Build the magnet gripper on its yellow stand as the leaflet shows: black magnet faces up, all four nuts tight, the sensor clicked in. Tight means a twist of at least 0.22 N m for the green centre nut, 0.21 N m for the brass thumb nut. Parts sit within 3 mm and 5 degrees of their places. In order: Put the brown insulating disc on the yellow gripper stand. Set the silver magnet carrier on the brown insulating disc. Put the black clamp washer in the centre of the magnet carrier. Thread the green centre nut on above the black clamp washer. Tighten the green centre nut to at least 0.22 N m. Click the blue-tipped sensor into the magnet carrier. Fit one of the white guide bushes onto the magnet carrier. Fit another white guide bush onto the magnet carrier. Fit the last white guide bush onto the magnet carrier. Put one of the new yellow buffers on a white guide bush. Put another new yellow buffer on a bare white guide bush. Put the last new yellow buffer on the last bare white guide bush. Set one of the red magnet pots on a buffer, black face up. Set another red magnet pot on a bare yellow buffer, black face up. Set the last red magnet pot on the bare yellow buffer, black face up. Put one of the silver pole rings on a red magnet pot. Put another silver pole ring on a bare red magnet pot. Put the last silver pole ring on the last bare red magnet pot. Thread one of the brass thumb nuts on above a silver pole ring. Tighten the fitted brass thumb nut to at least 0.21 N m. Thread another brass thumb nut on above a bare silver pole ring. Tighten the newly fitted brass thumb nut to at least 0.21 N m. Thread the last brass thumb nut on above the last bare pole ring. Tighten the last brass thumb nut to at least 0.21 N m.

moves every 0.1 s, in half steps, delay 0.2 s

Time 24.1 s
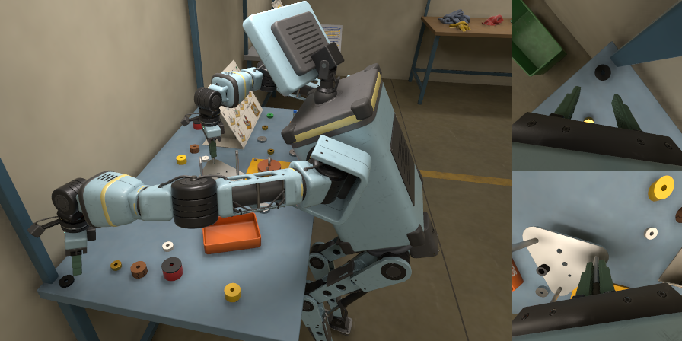C533 R458661524500600501465499594010e509608581 L377677407477597490461500592058e464615396

R544472509496464499500 L471512495497530516500
R542474511497464497500 L472512493499528517500
R544478509498464496500e520492529 L478512495499522514500
R545480511497464497500e520494529 L484508497498516512500
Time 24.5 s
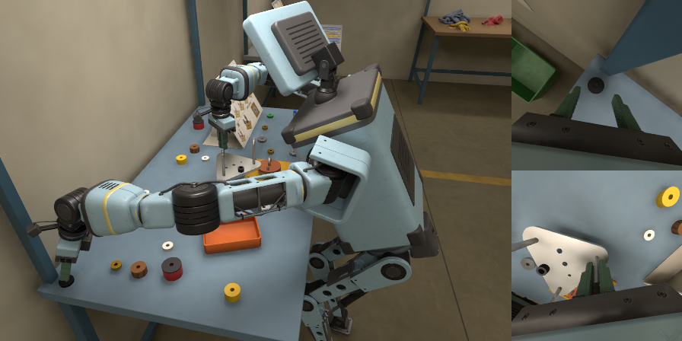C533 R467655527499600501439498579010e513606588 L370680406463593494484500599058e465617394

R545482511497462497500e520496529 L491504498501510506500
R547484512497462497500e520494526
R547486512498464496500 L500500500500500500500
R547490512498464496500
